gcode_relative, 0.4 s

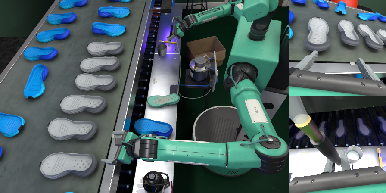R 602 -284 902, 72 29 -63, 39 -92 2, 15. L 507 721 1120, 87 3 -49, 8 -99 8, 110. Base. Camera 151 981 1920, 32 -53 -78, -92 -38 -11

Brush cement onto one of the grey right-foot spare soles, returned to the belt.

T1 G91 G1 X0.2 Y0.3 Z0.0 A0.0 B0.0 C0.0 S0.3
T2 G91 G1 X5.6 Y66.2 Z8.2 A4.6 B-4.6 C6.4 S109.9
